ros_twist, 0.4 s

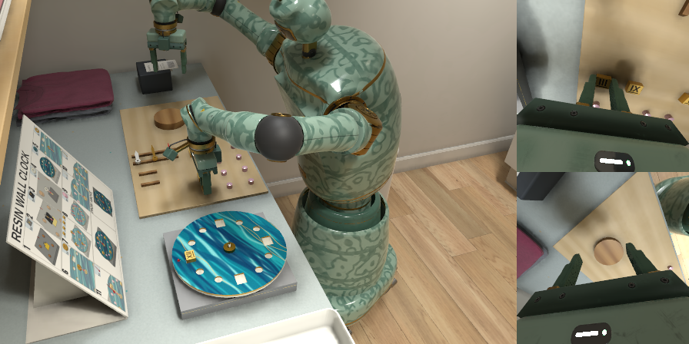R 502 -321 163, 1 0 -100, -92 40 -1, 80. L 498 131 30, -2 1 -100, 0 -100 -1, 25. Base. Camera 676 1110 820, -25 -76 -60, -95 31 1

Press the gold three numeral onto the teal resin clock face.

right_twist: {linear: {x: 0.000, y: 0.000, z: 0.000}, angular: {x: 0.00, y: 0.00, z: 0.00}}
right_gripper: {position: 0.080}
left_twist: {linear: {x: 0.000, y: 0.024, z: 0.154}, angular: {x: 0.00, y: 0.00, z: 0.00}}
left_gripper: {position: 0.000}
cmd_vel: {linear: {x: 0.000, y: 0.000}, angular: {z: 0.000}}
